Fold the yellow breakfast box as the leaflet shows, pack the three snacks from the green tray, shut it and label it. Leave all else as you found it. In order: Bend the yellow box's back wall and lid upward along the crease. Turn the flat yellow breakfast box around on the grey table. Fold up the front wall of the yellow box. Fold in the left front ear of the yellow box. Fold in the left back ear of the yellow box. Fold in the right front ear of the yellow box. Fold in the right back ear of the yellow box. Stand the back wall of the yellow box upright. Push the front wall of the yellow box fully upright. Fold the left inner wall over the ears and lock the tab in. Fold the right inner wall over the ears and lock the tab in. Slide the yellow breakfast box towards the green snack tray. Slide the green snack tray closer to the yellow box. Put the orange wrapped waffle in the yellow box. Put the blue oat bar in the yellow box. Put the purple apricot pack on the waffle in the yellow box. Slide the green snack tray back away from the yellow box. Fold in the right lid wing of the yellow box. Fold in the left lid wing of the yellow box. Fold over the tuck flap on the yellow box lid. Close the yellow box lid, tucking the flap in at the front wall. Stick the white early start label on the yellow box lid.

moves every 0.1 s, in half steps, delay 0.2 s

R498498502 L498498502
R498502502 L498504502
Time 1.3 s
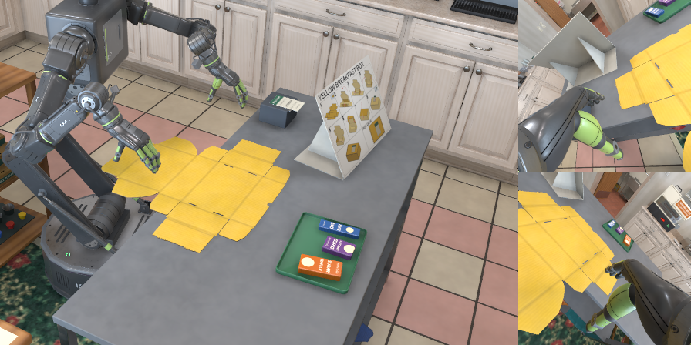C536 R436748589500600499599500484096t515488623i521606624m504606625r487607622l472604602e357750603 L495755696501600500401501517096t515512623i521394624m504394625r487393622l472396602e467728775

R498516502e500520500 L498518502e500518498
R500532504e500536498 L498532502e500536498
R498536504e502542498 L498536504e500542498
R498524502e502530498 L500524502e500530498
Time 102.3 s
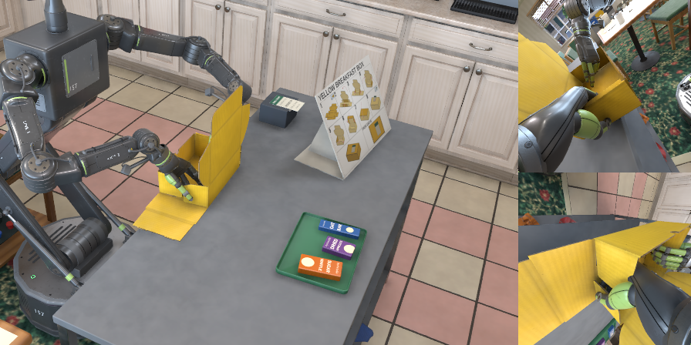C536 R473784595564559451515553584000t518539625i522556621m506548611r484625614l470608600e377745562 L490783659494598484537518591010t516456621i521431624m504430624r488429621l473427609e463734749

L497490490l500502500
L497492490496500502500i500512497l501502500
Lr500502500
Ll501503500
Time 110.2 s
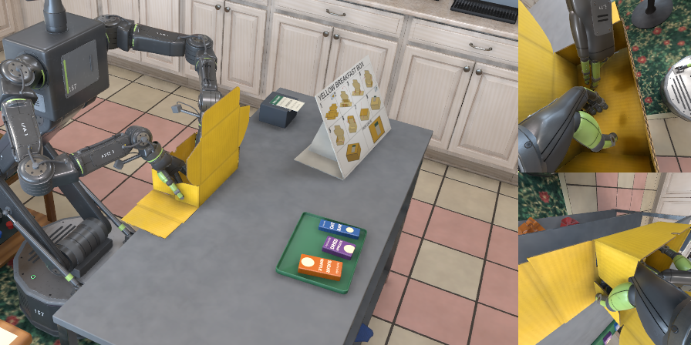C536 R466784596558559444523554581001t517536625i521555620m506548610r479628610l470608600e376747563 L479783640502593537505463593051t515487624i521422625m504420625r488419622l472417610e469718717

R480468495511506517500t498468498i500525504m501524510r508486509l501498501
R478448497517506519500t498472498m500520509r507479511l501498501e507464486 Li500487500
R480442501521506519500t499490499m498516506r504485507 Li500487501
R480440499523506521500t499502500i499502500m498511503l501499501 Li500486501
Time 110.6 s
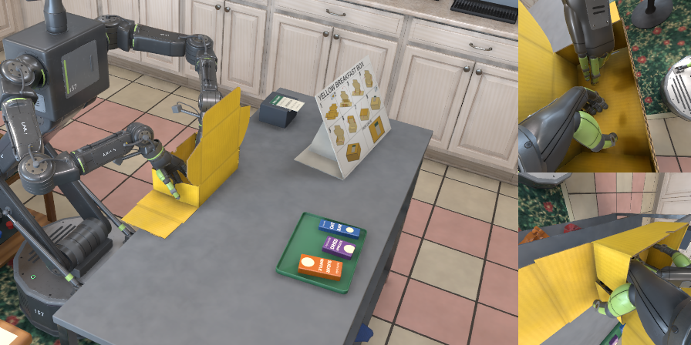C536 R463781596550568446521550584048t516511624i522579625m508569620r485619616l471606601e377742561 L479783640502593537505463593051t515487624i521422625m504420625r488419622l472417610e469718717

R480442499525508523500t500505501m497509502
R480444499525508521500i500501500 Li500485500
R482448499525508519500
R488466497515504513500 Lm499497501
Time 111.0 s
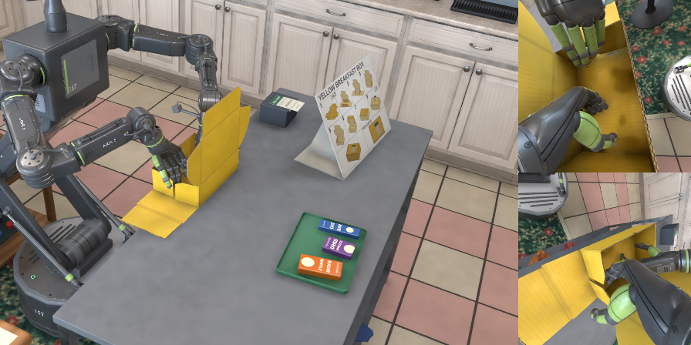C536 R459770596538581456519540590060t515508624i521583625m505582624r487608621l472605602e378737560 L479783640502593537505463593051t515487624i521422626m504419625r488419622l472417610e469718717

Rl500498501 Li500484499
Rr500497500l500495503
Rr500494500l500494503 Li500483499
Rt509503500i500507500m500508500r499510497l498505497
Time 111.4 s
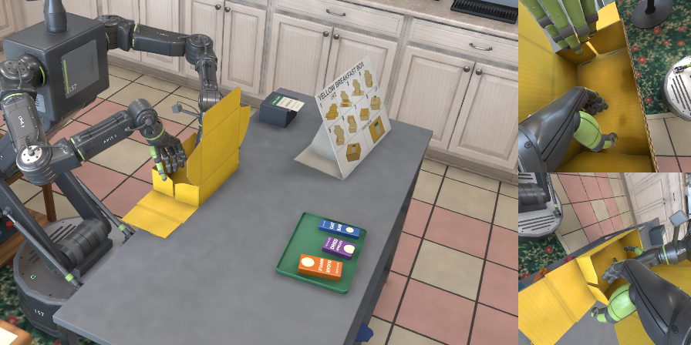C536 R456763596528589465518531593060t515509624i521584625m504584625r487607621l472603603e379734559 L479783640502593537505463593051t515487624i521422625m504419625r488419622l472417610e469718717

Rt517502500i499504501m500516500r498516494l497507496
Rt516502499i500516498m500516500r497516494l496506496 L498516506i500483499
Rt514501498i502516497m500517498r497515492l496505496 Li500482499
Rt513500498i503516497m500517497r498515491l496506495
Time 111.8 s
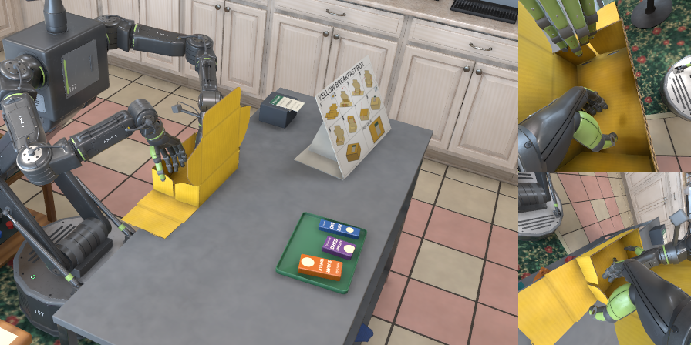C536 R456764596528589465518531593065t524511625i521588625m504592625r487614619l471605602e379734559 L479783640502593537505463593051t515487624i521422625m504419625r488419622l472417610e469718717

Rt512500498i502516495m500516496r499514490l496509493
Rt510500498i502516494m500516495r499513489l497509492 Li501482499
Rt509500498i501515493m500516494r499510491l497508492
Rt509500498i501515492m500516493r499507494l497507492 Li501481499
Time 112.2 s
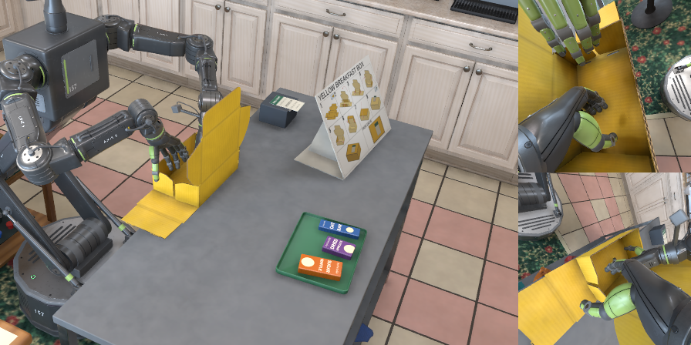C536 R456764596528589465518531593087t543511622i524611621m504616622r484635607l465614595e379734559 L479783640503593537505463593052t515487624i521421625m504420625r488419622l472417610e469718717

Rt509500497i501514491m500513493r499504496l498505494 Li501481500
Rt509501496i501512491m501510494
Rt507501497i501509492m501507496r500501499 Lm500497501
Rt503501499i501508492m500505498
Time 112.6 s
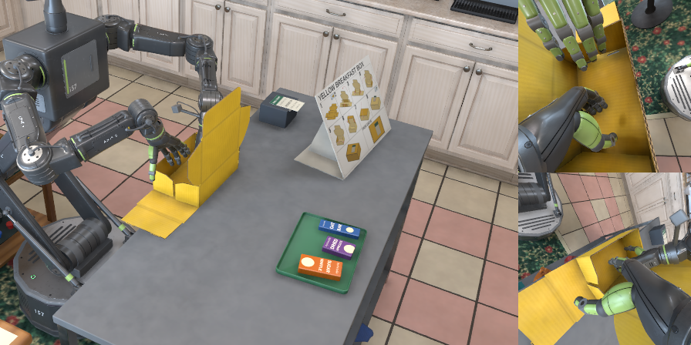C536 R456764596528589465518531593096t553511620i525628612m504634614r482644599l462622586e379734559 L479783640503593537505463593052t515487624i521419625m504419625r488419622l472417610e469718717

Rt503501499i501508491m500504498
R496494500502502502500i501506493m500504498 Li500484499
R484476495504512502500t502500499m500504498 Lm500499500
R471458486506522502500t502500499m500504498
